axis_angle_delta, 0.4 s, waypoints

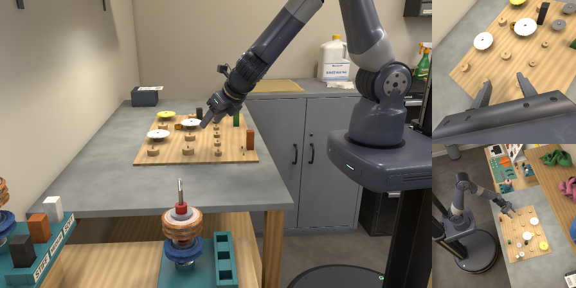R 522 -124 998, 43 -47 -77, -74 -67 0, 56. Base. Camera 653 862 1302, -14 -92 -36, -99 15 -2

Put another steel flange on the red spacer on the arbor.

position: -3.1 -15.0 -0.4; rotation: -0.01 0.01 -1.00 16.8
base: 0.0 0.0 0.0
